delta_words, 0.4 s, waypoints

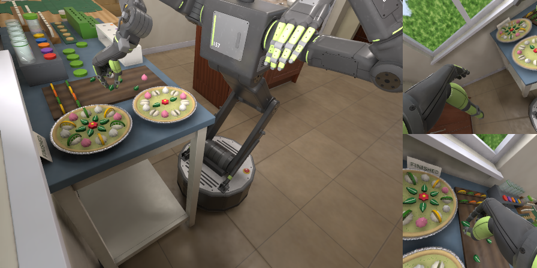R -270 388 638, -2 100 0, -100 -2 -3, 5, tips 15 31 125, 16 58 126, 6 44 72, -10 40 63, -22 39 57. L 210 194 506, 0 100 0, 69 0 73, 96, tips 15 12 123, 21 -106 124, 4 -106 125, -13 -107 122, -28 -104 102. Base. Camera 1339, 5 68 74, 100 -8 0

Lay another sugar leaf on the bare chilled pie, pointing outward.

R right 150 down 3 near 22 ccw 3 close 5t501505498i501496499m500500500r499500501l500500500 L near 1
